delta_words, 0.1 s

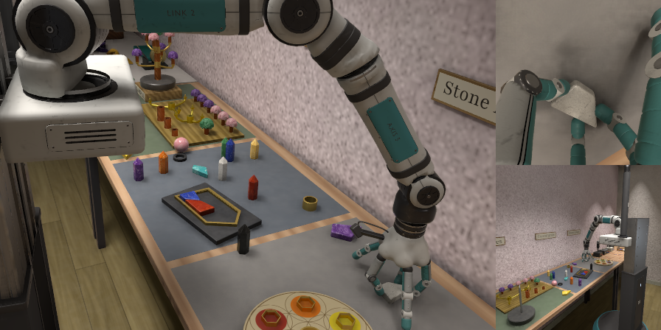R 350 662 747, 0 100 0, 97 0 25, 42, tips 0 -29 145, 106 -34 135, 17 23 146, -17 23 145, -105 -34 136. Base. Camera 1480, 3 46 89, 100 -6 0

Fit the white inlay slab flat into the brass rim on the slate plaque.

R up 1 tipaway 0 close 15t500512495i494502505m492491495r508490495l505502503 B500500500
